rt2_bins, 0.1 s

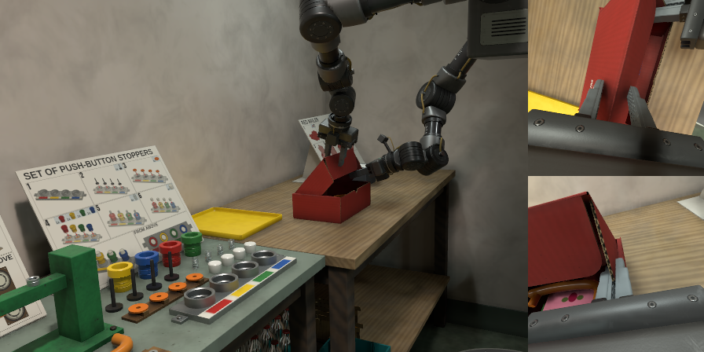R 526 -105 843, 94 -1 -33, -1 -100 1, 2. L 531 43 918, 29 -35 -89, -95 0 -31, 37. Base. Camera -70 1464 1160, 51 -84 -18, -86 -51 -5

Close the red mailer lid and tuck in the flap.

0 128 128 128 128 128 127 204 128 128 128 128 128 128 172 128 128 128
